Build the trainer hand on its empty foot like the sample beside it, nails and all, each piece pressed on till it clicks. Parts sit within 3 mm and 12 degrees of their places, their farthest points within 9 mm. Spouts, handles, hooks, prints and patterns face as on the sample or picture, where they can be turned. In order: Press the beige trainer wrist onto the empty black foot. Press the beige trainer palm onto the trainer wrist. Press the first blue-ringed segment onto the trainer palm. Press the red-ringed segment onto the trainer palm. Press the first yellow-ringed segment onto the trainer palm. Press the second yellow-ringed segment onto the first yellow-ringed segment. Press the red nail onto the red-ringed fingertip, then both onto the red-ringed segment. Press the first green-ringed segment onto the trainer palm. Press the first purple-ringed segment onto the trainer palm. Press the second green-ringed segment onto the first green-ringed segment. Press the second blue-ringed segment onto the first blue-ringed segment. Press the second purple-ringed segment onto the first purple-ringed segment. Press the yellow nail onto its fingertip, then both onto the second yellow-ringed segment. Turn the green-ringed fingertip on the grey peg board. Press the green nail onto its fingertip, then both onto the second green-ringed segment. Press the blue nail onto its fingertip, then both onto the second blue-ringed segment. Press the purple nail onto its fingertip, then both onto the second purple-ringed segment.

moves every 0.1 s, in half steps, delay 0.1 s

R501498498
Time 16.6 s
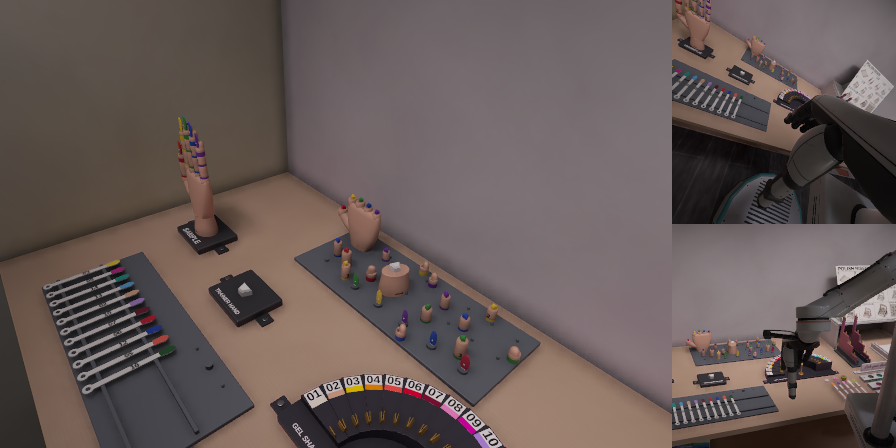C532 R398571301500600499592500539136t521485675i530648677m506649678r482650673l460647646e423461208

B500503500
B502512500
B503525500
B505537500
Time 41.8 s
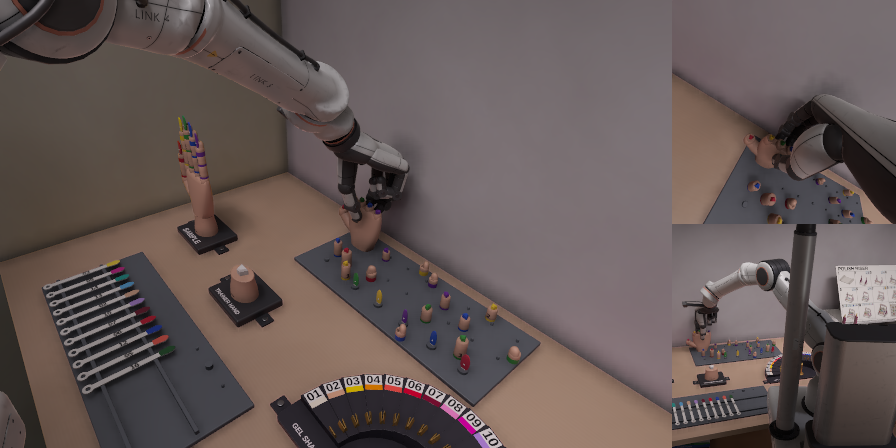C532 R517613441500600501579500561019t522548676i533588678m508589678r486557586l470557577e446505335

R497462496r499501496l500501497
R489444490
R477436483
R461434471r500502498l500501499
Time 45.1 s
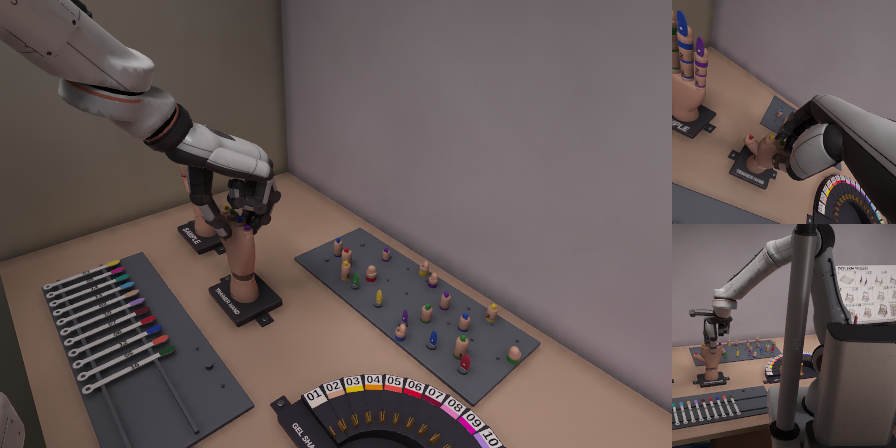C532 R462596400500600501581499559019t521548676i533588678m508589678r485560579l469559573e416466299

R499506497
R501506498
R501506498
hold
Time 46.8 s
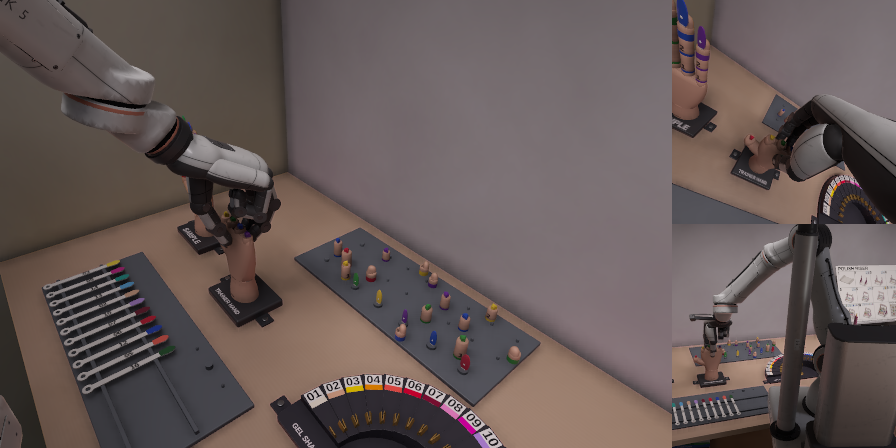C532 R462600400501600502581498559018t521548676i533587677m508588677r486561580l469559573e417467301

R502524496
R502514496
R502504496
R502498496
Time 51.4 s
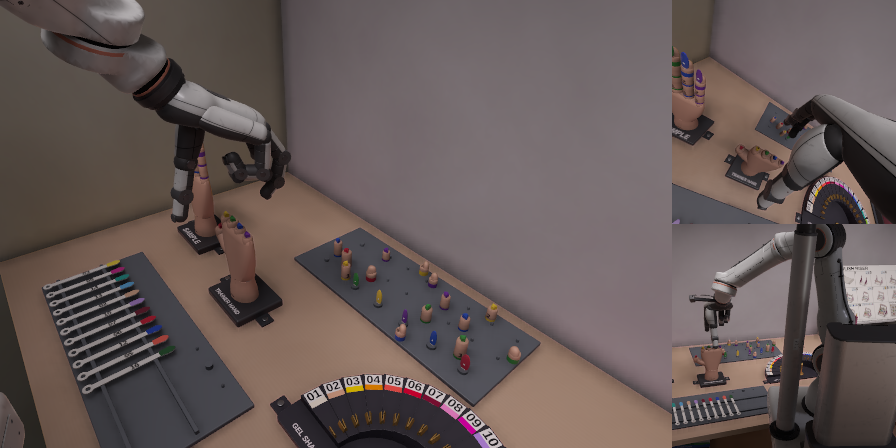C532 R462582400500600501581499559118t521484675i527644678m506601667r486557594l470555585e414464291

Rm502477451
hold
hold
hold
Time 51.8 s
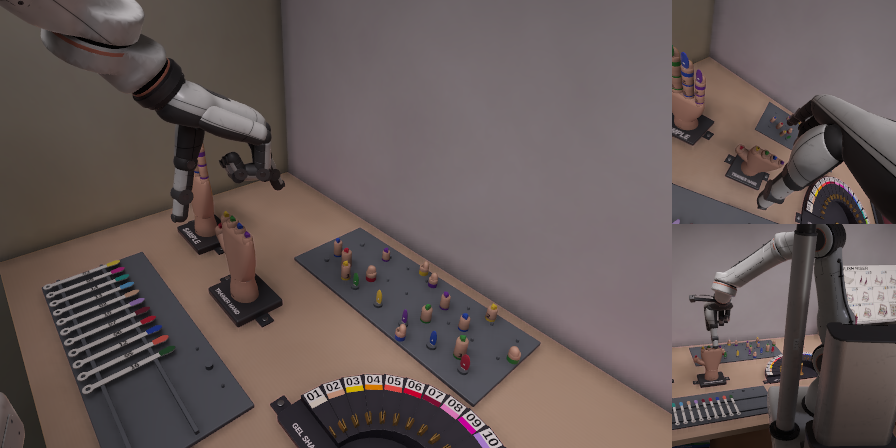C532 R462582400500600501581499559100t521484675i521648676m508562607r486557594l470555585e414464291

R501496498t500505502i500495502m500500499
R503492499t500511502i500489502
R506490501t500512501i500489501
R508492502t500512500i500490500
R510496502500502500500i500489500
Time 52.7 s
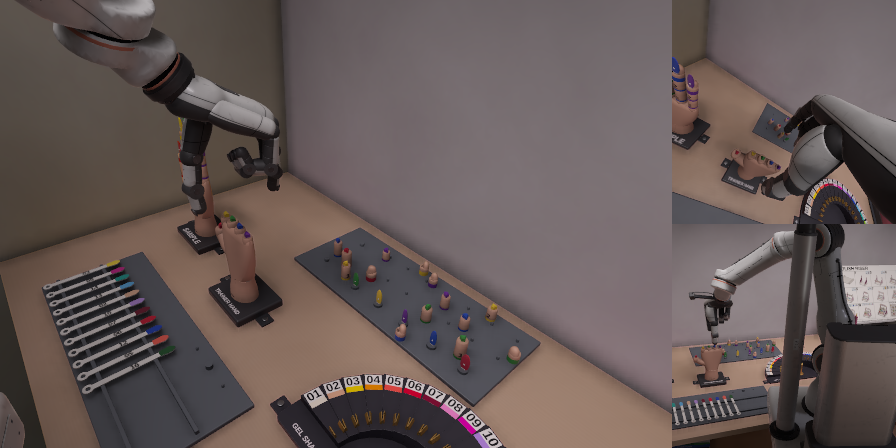C532 R465581401500600501581499558070t521501676i521623678m509562605r486557594l470555585e415464292

R520504509500502500500t500512500i500488500
R521504508t500511500i500488500
R523504508501502498500t500511500i500488500
R524508509501504498500t500511500i500488500
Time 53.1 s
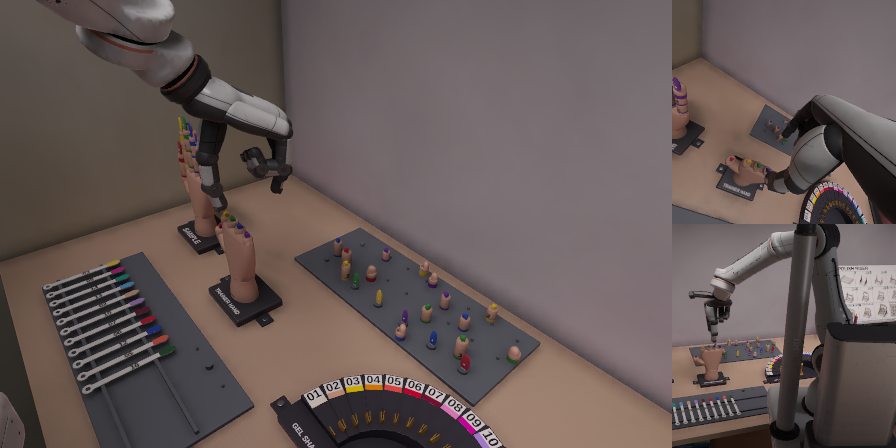C532 R470582404500600500582500558049t521515677i521609678m509562605r486557594l470555585e416465295

R528510511t500510500i500488500
R530510512501504498500t500510500i500488500
R528510511503506499500t500511500i500487500
R527512513503508499500t500511500i500494500
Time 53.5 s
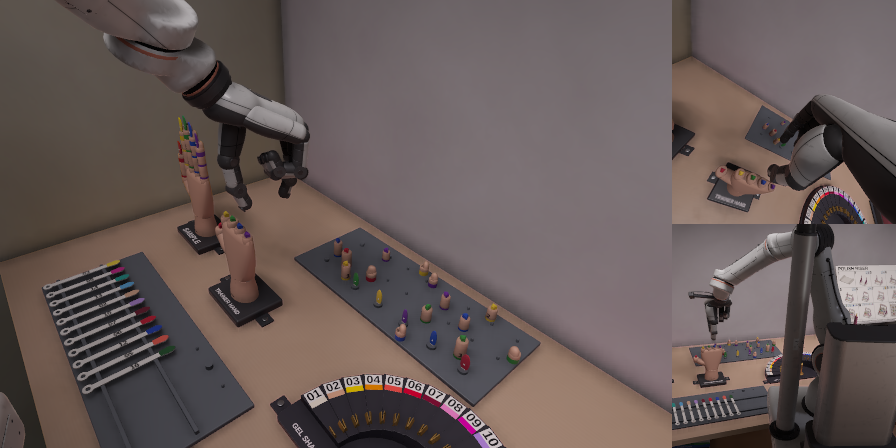C532 R476585407501600500583499556028t521528677i522594678m509562605r486557594l470555585e419467300

R530512512501508498500t500511500i500494500
R530512512501508498500t500511500
R527514513502508496500t500500499
R527514513502508496500t501509497i502489496m500500498r500500498l500500498
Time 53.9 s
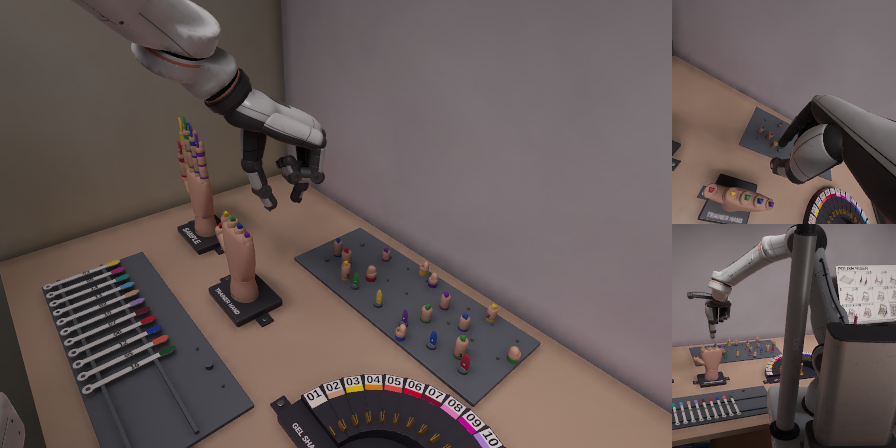C532 R482588410501600501586499550010t521542677i522585679m509562605r486557594l470555585e422470306

R527514513501508498500t500502500i500500499m500500501r500499500l501500500
R528514511501508498500t500502501i500503500m500500501r500500501l500500501
R526516510502508496500t499500502r500500501l500500501
R526516510502510496500t500502499i500500501
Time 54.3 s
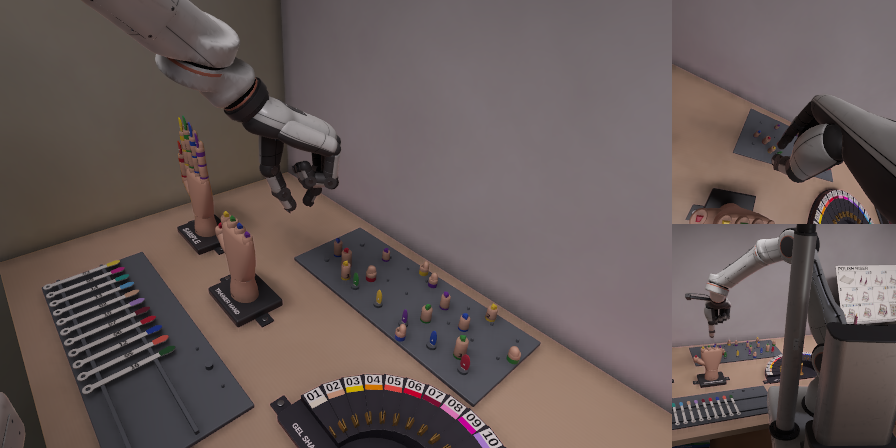C532 R488592413502600501589498545005t522546676i523582677m509562606r486557594l470555584e425474311

R528516511501510498500t501515496i502487496m500500496r500501497l500501497
R525516512501508498500t500502500i500501500m500500499r499500500l501500500
R524518511501506498500t500506499i500496498m500500498r500500499l500500499
R524518511501506498500t499494502i498509502m500500502r500500502l500499502
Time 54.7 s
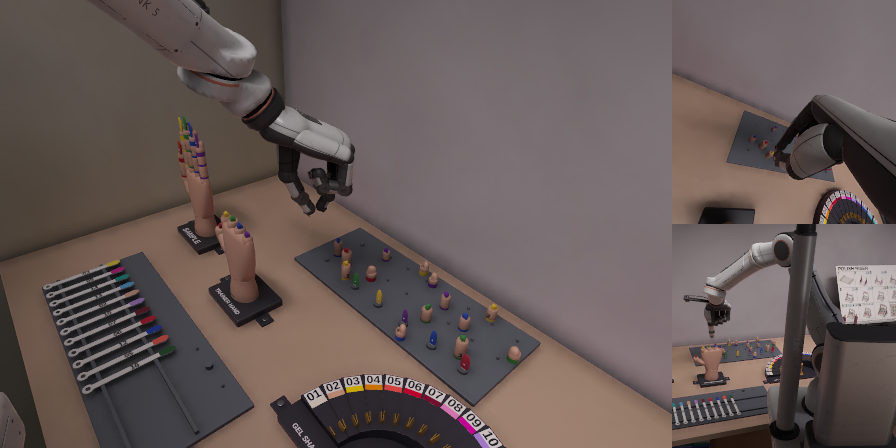C532 R495596416503600501592497539000t522554674i524576676m509562604r486557592l470556583e428478317

R526520510501508498500i499505502r500500501l500500501
R524520509501506498500
R524520509501504498500
R522518510502504496500
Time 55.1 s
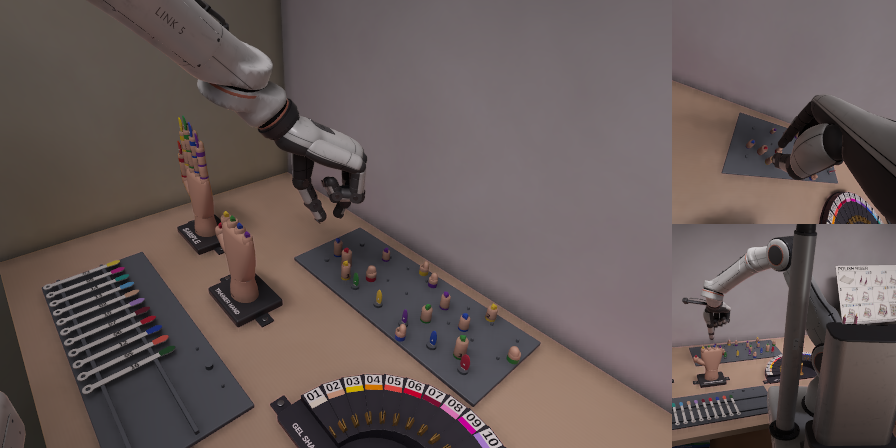C532 R500601419504600501594496534003t521549676i522584678m509562605r486557594l470555585e432483322

R519520507501504498500
R517518506501504498500
R515518505
R511518505
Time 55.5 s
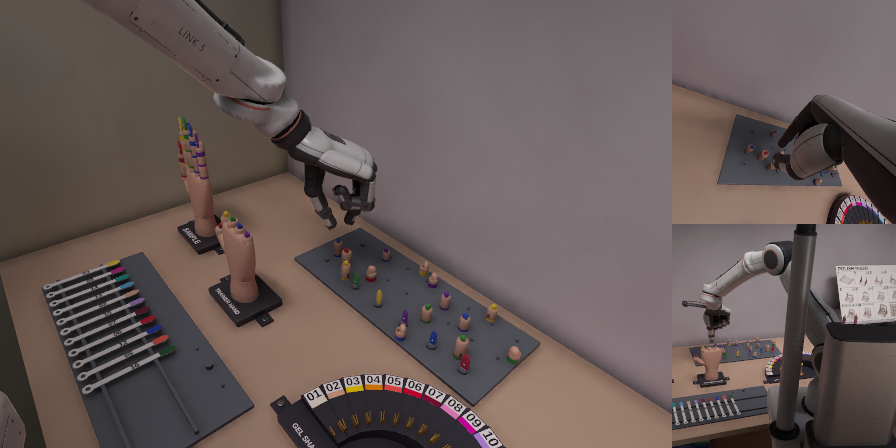C532 R505606421505600501595495531003t521549676i522584678m509562606r486557594l470555585e434487326

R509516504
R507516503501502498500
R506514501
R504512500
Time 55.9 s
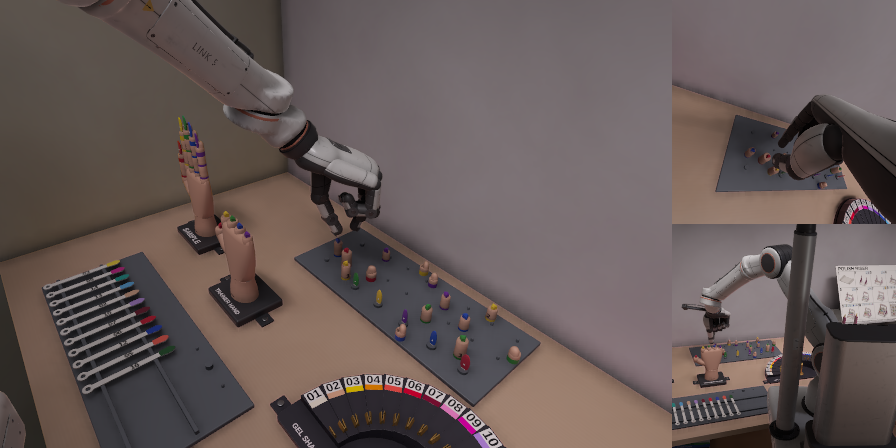C532 R507610423505600501595495530003t521549676i522584678m509562606r486557594l470555585e436491329

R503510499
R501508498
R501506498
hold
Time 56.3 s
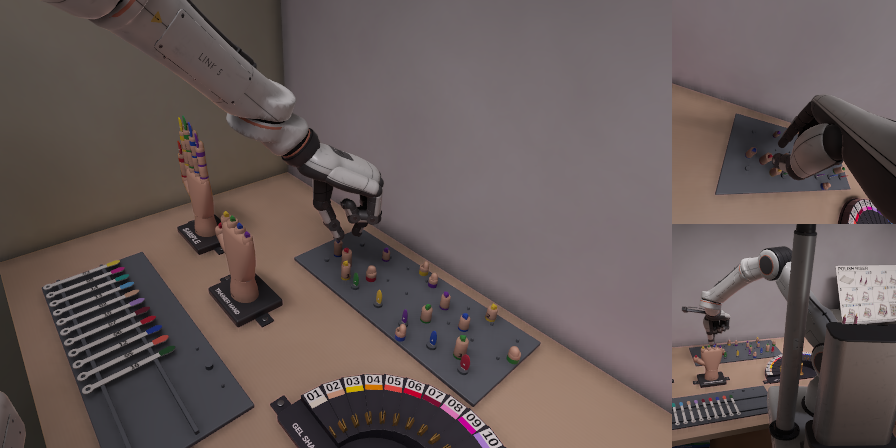C532 R508613423506600501595494530003t521549676i522584678m509562606r486557594l470555585e437492330

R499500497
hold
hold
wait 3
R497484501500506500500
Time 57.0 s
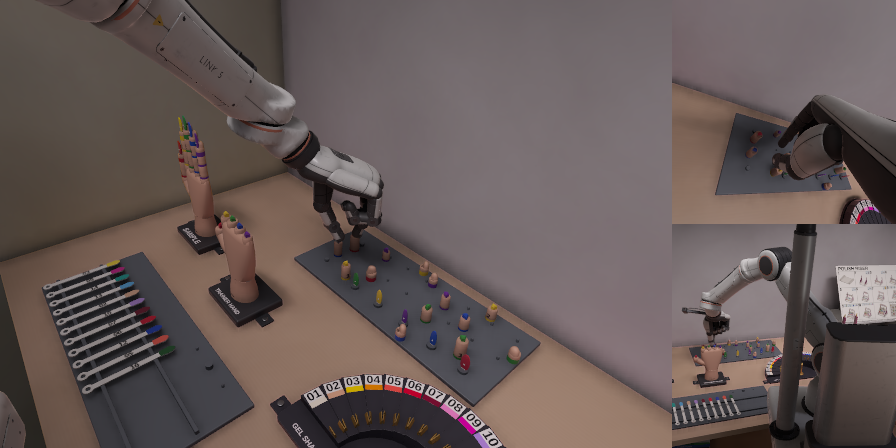C532 R508614423506600501595494530003t521549676i522584678m509562606r486557594l470555585e437493330

R498472504500512500500
R494466513500520500500
R490472517500530500500
R486484525500538500500
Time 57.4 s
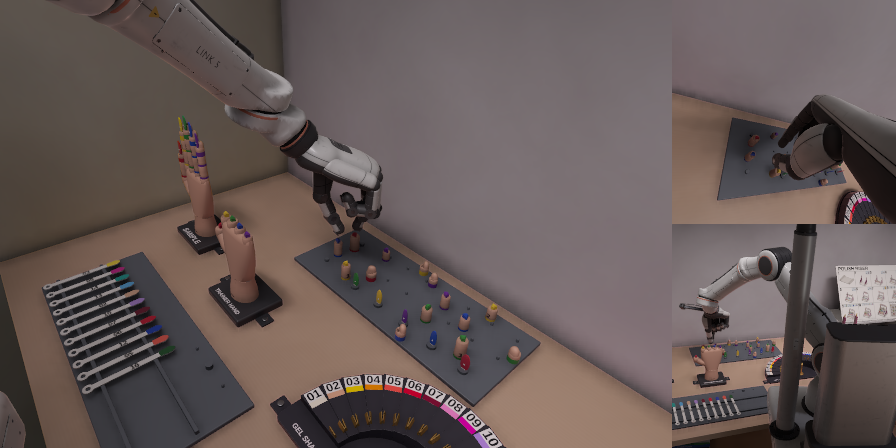C532 R508609424506600501598494521003t521549676i522584678m509562606r486557594l470555585e436493331

R485496526500542500500
R486512525500540500500
R486522520498534499500
R490528511498526499500
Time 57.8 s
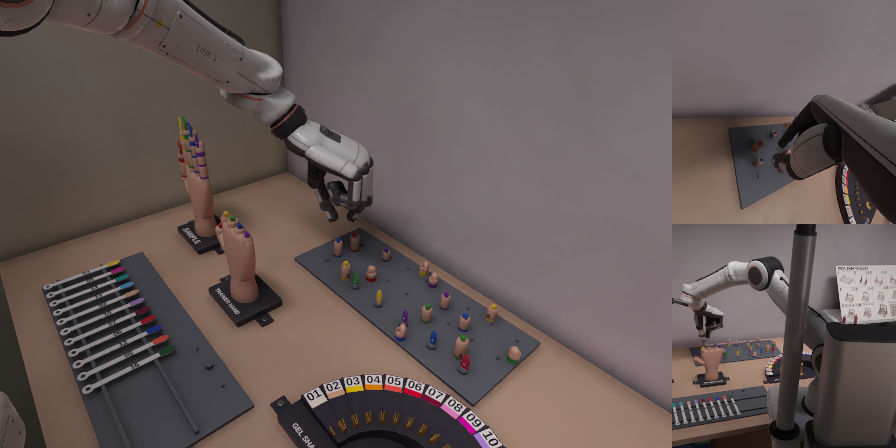C532 R505608430505600499599494492003t521549676i522584678m509562606r486557594l470555585e434503340

R496528505500514500500
R498516499500506500500
hold
hold
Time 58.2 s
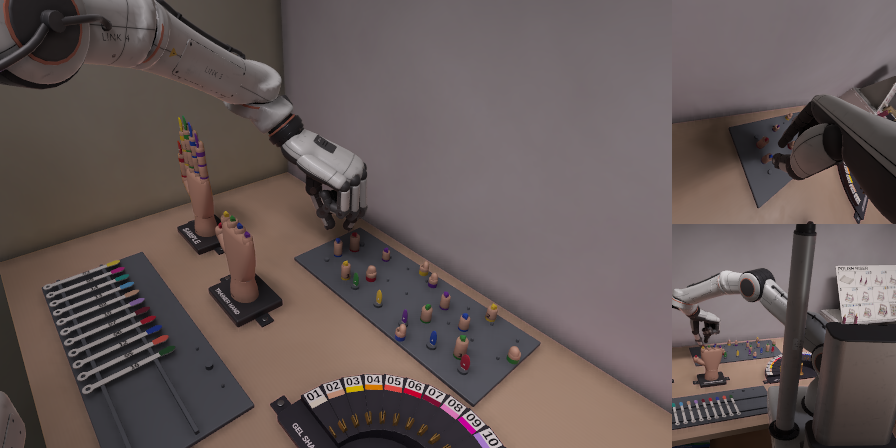C532 R504614432506600498597494478003t521549676i522584678m509562606r486557594l470555585e434512345

hold
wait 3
R501506498
R501516498t500497500i499502500
R499524497t500496500i499504499
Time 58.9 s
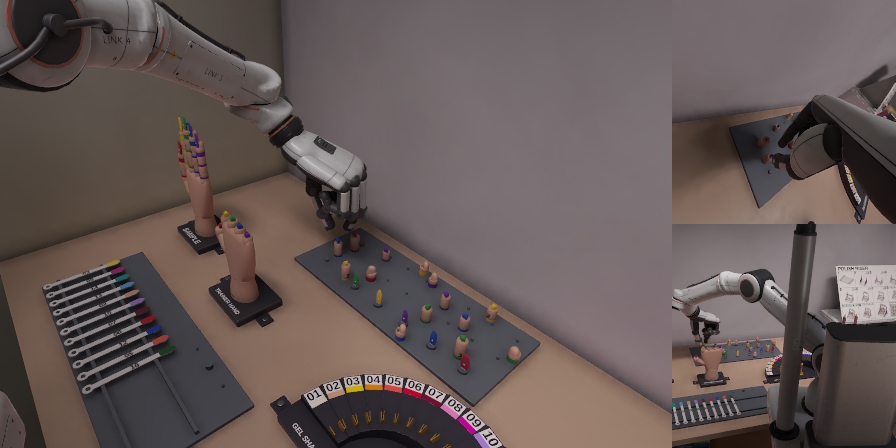C532 R504615432506600498597494478003t521549676i522585678m509562606r486557594l470555585e435513345

R499526497502502501500i499504500
R499530497
R499532497
R498530499
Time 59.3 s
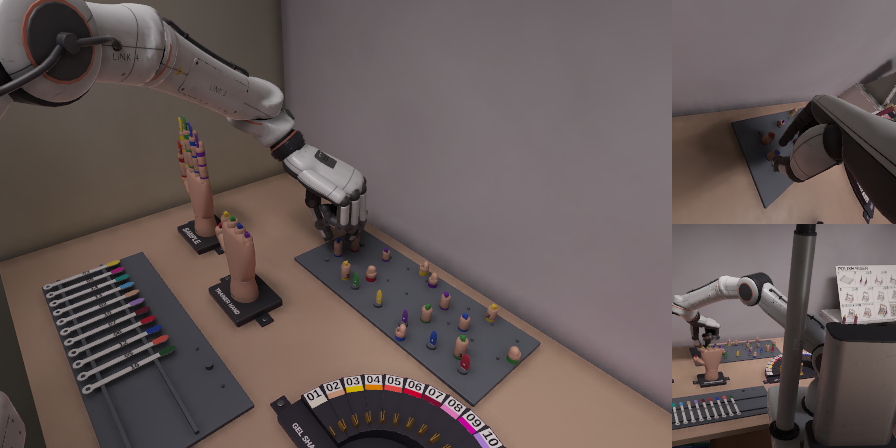C532 R504622432505600498597495477009t521545676i522588678m509562606r486557594l470555585e435516346

R498526499
R499520497
R499512497t500503500i500496500
R499508497t501505500i501494500
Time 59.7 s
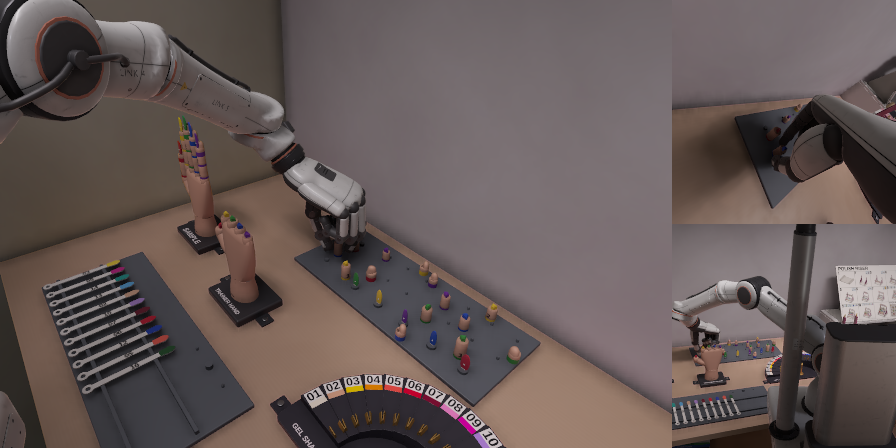C532 R504628432505600498597495478009t521545676i522588678m509562606r486557594l470555585e436520348

Rt500505500i501494500
R499500497t500504500i501494500
Rt500503499i500495498r500500499
Rt501508497i501490496m500500496r500501496l501501497
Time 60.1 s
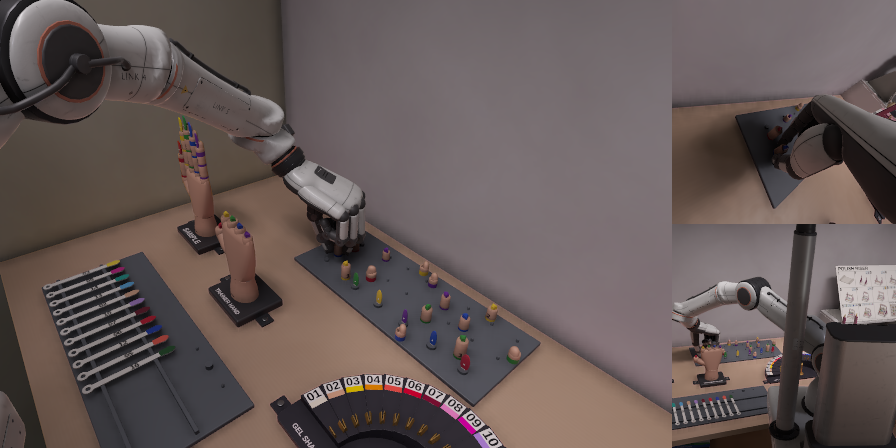C532 R504629432505600498597495477003t521548677i522583679m509562605r486557594l470555585e436520348

Rt501514495i502486494m500499495r500500496l501501496
Rm500500495r500500496
Rt501515496i502487496m500500495r500500496l501501496
Rt502514496m500500496r500500496
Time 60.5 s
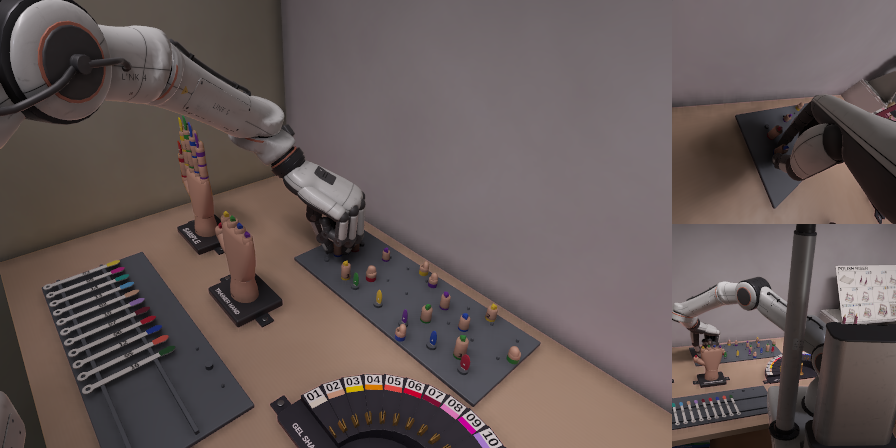C532 R504629432505600498597495477002t521549676i523582678m509562601r486557590l470556581e436520348

Rm500500496r500501496l501501497
R499494497m500500496r500501496l500501497
R499478497
R499460497500498500500m500500496r500501496l500501497
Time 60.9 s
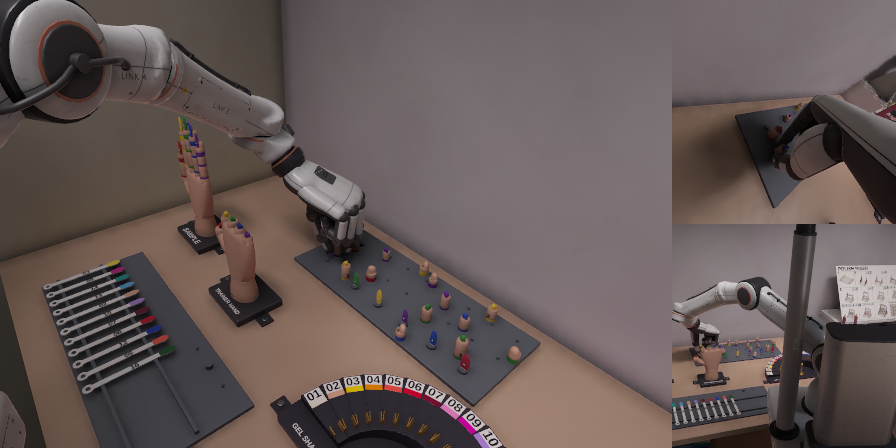C532 R504628432505600498597495477002t521549676i522582678m509563595r486558585l470558576e436520348

R494444493501488503500m500500496r500501496l500501497
R487436485501476507500
R480434477501460512500m500501497r499502498l500501498
R473440472499448515500
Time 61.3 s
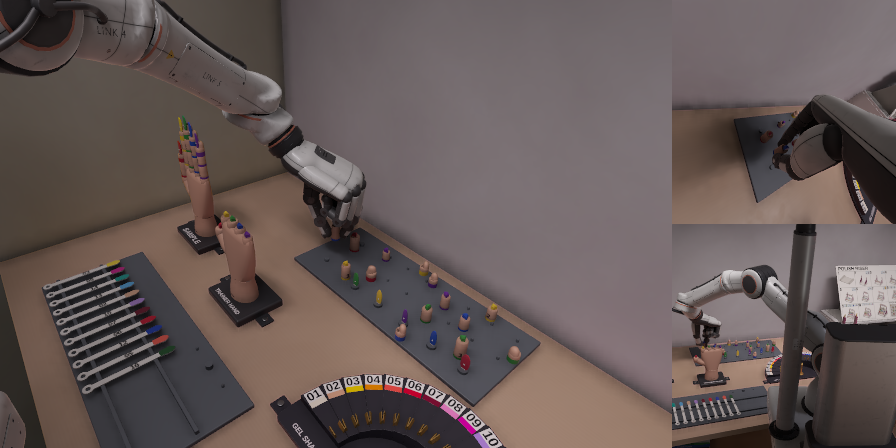C532 R502616430502600499600498491002t521549676i522582678m509563591r486559581l469559573e435509343

R473452472499442517500
R476462476498440519500
R481470480497440516500
R483474485496442514500
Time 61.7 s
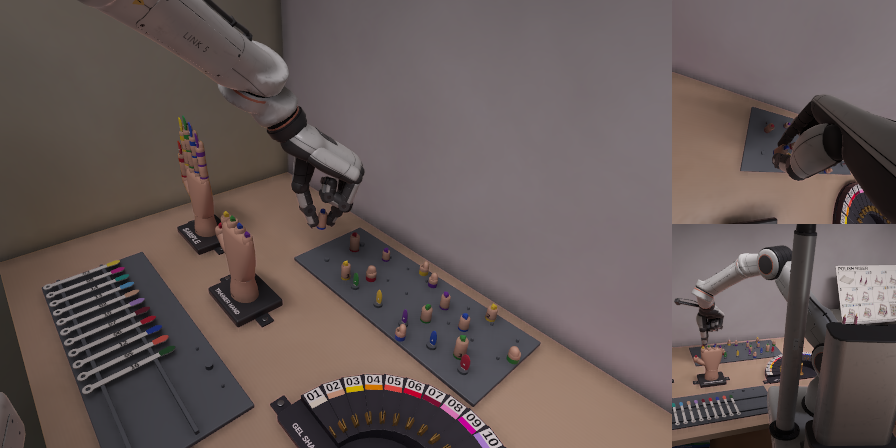C532 R496607425490599495593511534003t521549676i522582678m509564590r486560580l469560572e435491330

R484478486494446513500
R485480489495448511500
R485482489496450509500
R484484488496450509500
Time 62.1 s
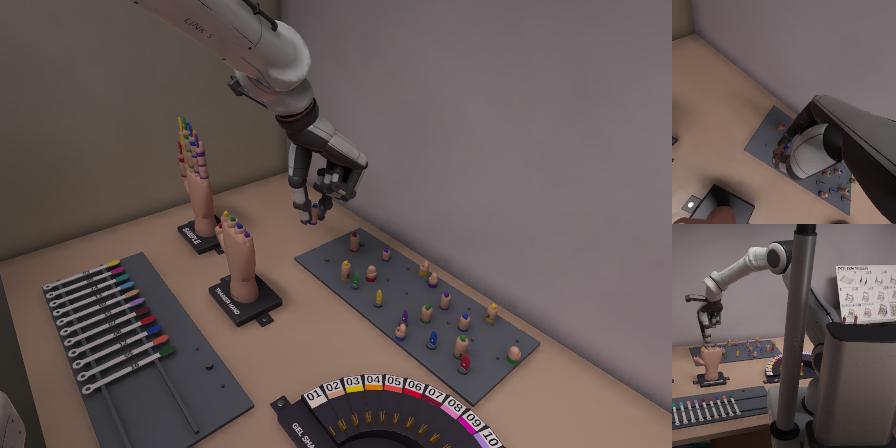C532 R492603422487598486571519568003t521549676i522582678m509564590r486560580l469560572e437486324

R484482488495446506500
R484482488496444505500
R482484487497444505500
R480484486498442504500
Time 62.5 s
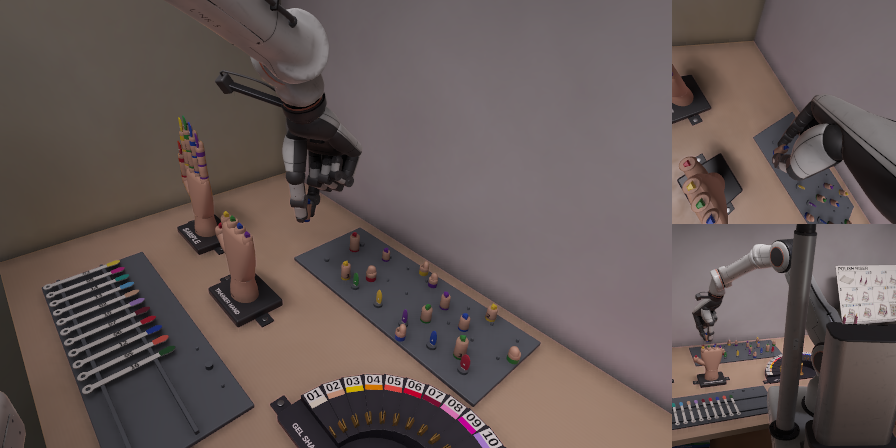C532 R489599419492597477537525590003t521549676i522582678m509564590r486560580l469560572e438485322

R480484486499438502500
R478482485501438503500
R479484484505436504500
R478482481506436505500
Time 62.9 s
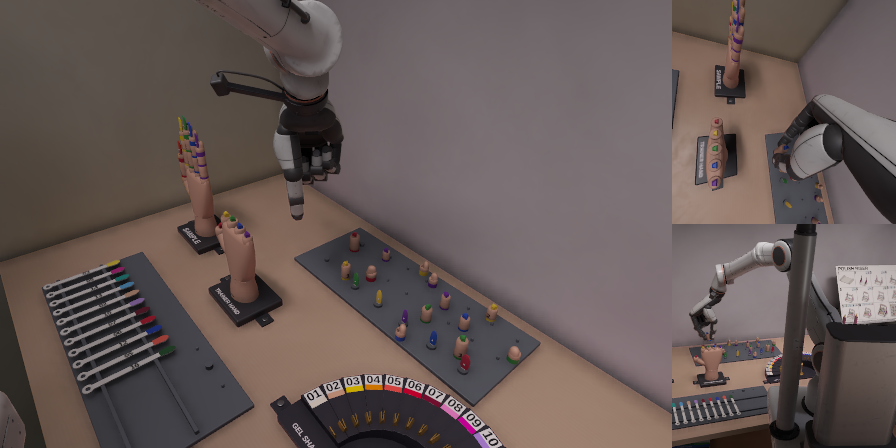C532 R485596416503597476492525597003t521549676i522582678m509564590r486560580l469560572e440484320

R479482479506438505500
R479482479508438506500
R477482478509438509500
R477482478508438511500
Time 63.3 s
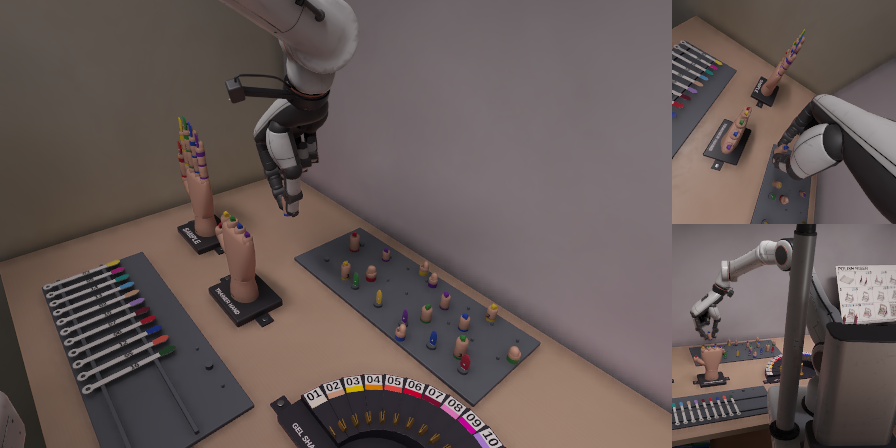C532 R481592413511598486447518583003t521549676i522582678m509564590r486560580l469560572e441484318

R476482476509438513500
R475480473508438515500
R471478469505438518500
R465476466503442517500
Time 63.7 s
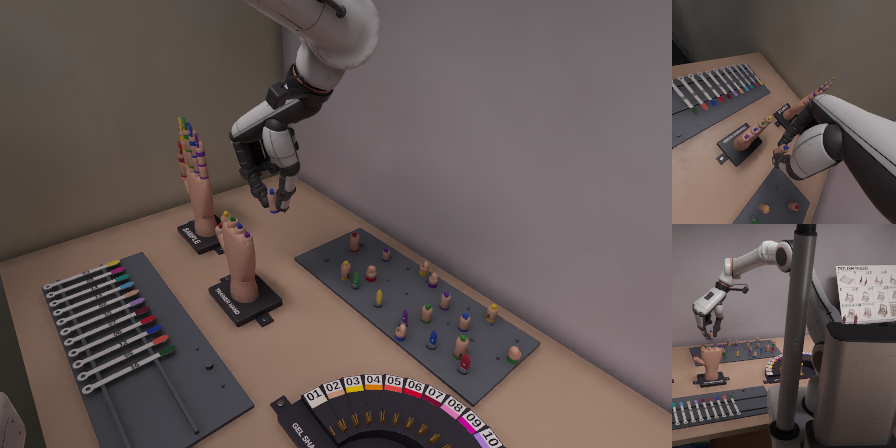C532 R475588408507600498414507550003t521549676i522582678m509564590r486560580l469560572e444486319

R461476462501448516500
R458478463499456515500
R463490470499468513500
R473502477496480509500
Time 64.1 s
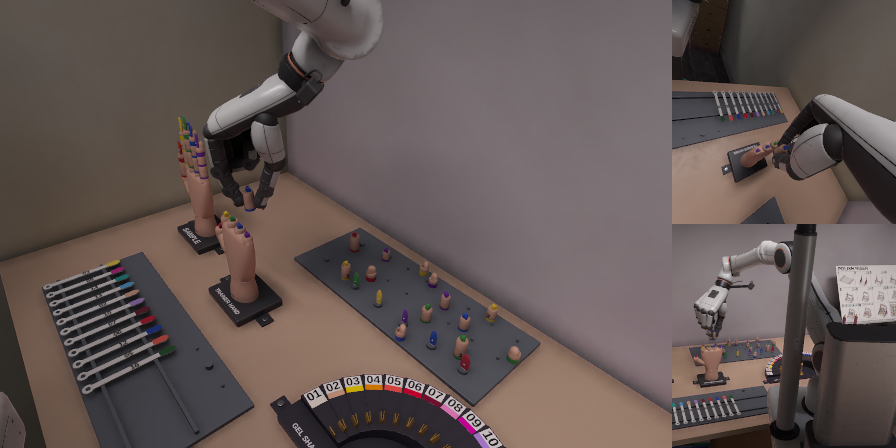C532 R467583401497600502401496515003t521549676i522582678m509564590r486560580l469560572e445487320

R484506486
R494502495496498503500
hold
hold
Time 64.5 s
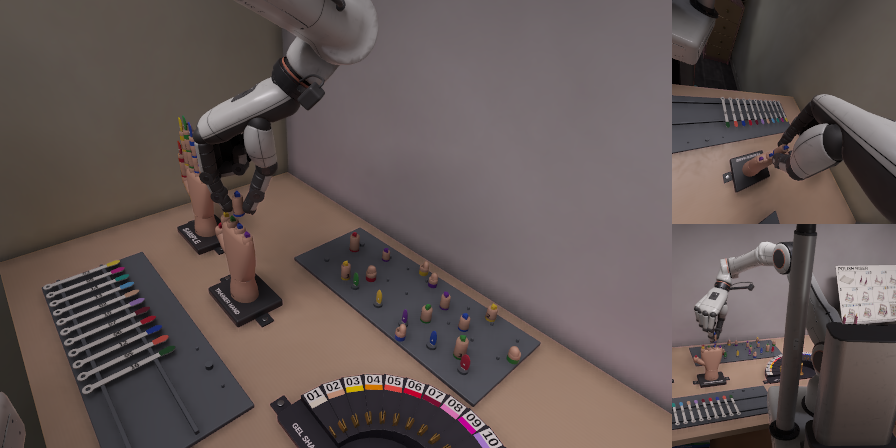C532 R464584399494600501401494509003t521549676i522582678m509564590r486560580l469560572e445488321

hold
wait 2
R500504496
R498508495503500499500
R495510496
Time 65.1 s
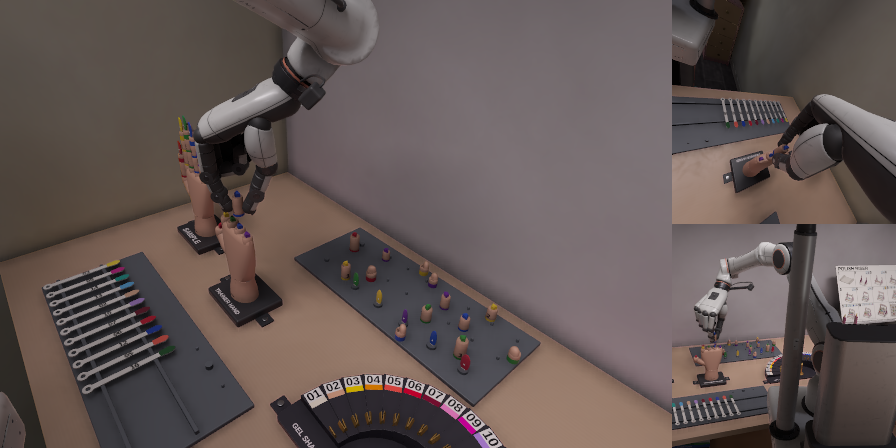C532 R464585399493600500401493509003t521549676i522582678m509564590r486560580l469560572e445488321

R497510496
R497510496501500498500
R499508497
R499506497
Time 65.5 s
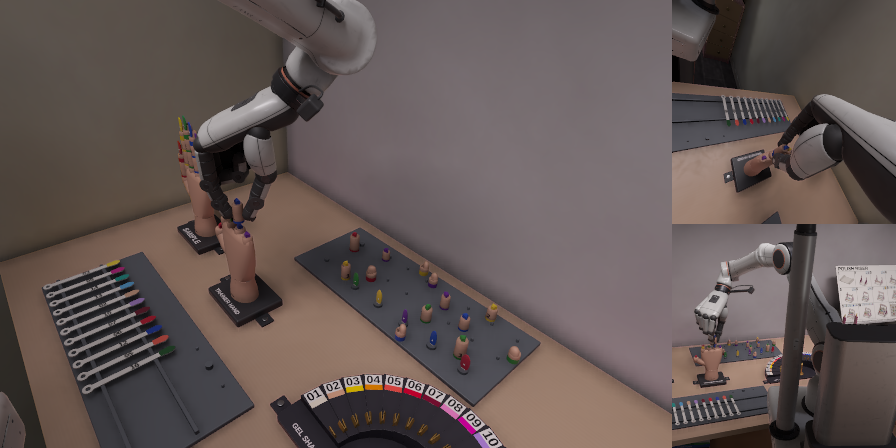C532 R464588398494600501401494509003t521549676i522582678m509564590r486560580l469560572e445488321

R499506497
R499506497
R499506497
hold
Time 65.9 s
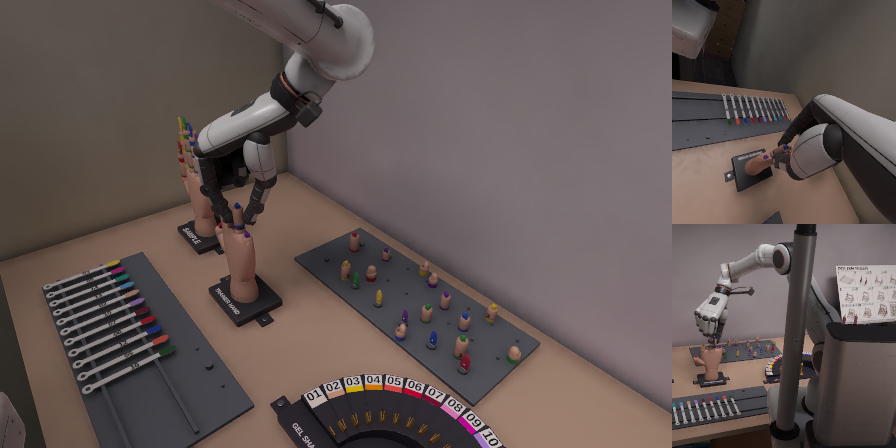C532 R464589398494600501401494509003t521549676i522582678m509564590r486560580l469560572e445488321

hold
hold
R499502497t504525491i504476490m500500501r500500501l501499501
R499506497t506539483i508462482
R499510497t506543480i508458478r500501500
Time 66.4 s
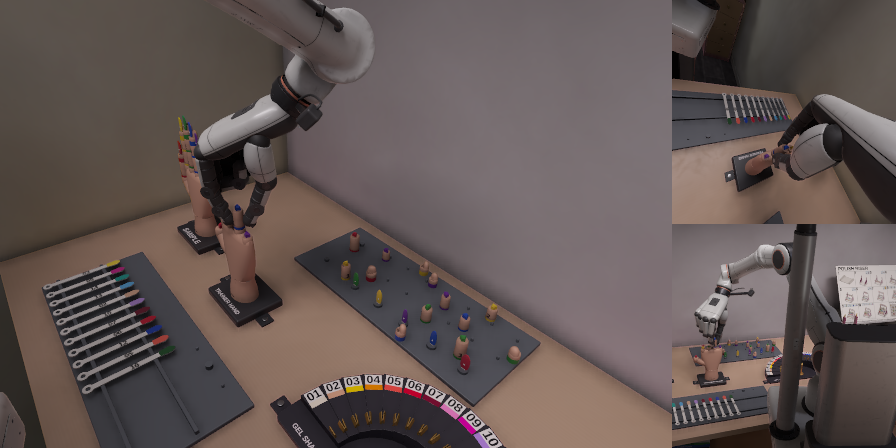C532 R464590398494600501401494509002t522549676i523582678m509564590r486560580l469559573e445489321

R499516497t506543480m500500499l500500499
R499522497r500501499
R499528497t505542481i508457478
R499532497m500500499
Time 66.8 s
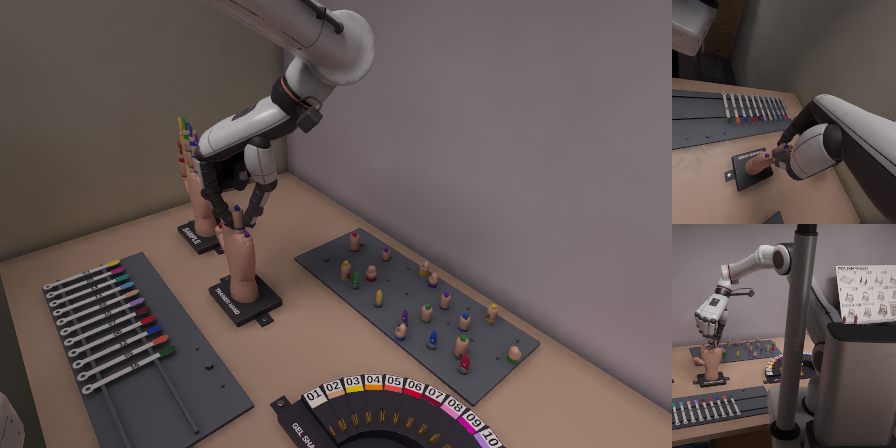C532 R464591398494600502401494509001t522551675i524582678m509564590r486561580l469559572e445489322

R497534496
hold
hold
R499534497
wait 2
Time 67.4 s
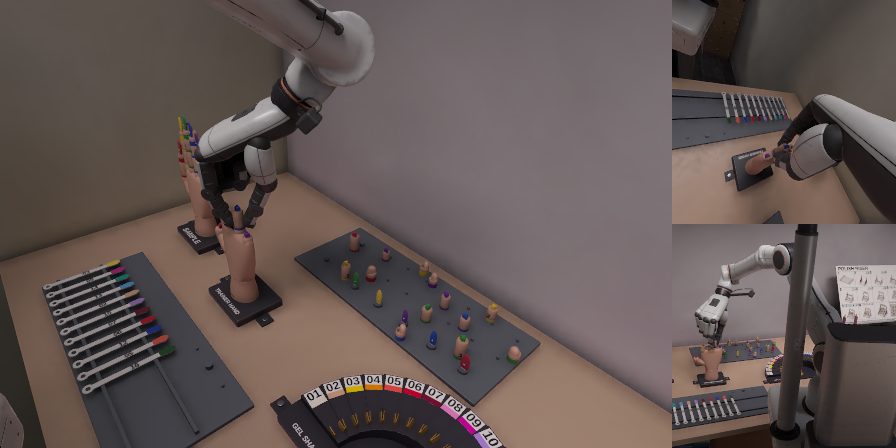C532 R464591398494600502401494510001t521551675i523582678m509564589r486561580l469559572e445489322

R499524497
R499514497
R498506499
R496498498
R497494496
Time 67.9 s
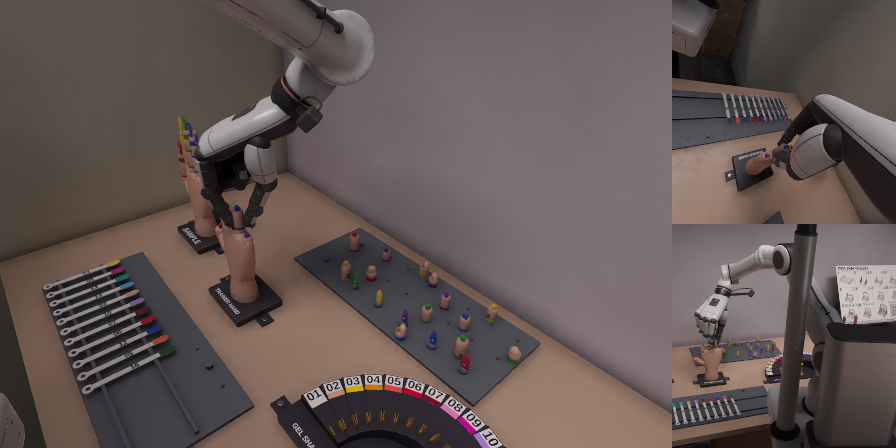C532 R464590398494600501401494509001t521551676i523581678m509564589r486561580l469559572e445489322

R499492497
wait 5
Rt502523492i504477491
Rt500500499i500499500
Rt500499500i500501500
